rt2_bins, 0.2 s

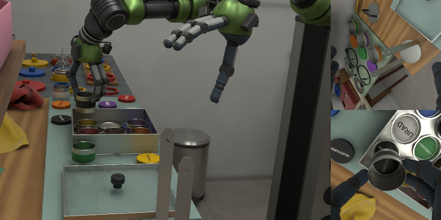R 532 -73 117, 0 1 -100, -70 72 0, 44, tips 0 -30 145, 12 30 147, -12 31 146. L 369 360 286, 62 31 -72, -65 -31 -69, 126, tips 0 75 145, 12 -74 147, -12 -74 147. Base. Camera 605 1118 457, -23 -93 -30, -97 22 7

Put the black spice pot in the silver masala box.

0 128 127 110 126 128 128 196 128 128 128 128 128 128 128 128 128 128 128 128 128 128 128 0 128 128 128 128 128 128 128 128 128 128 128 128
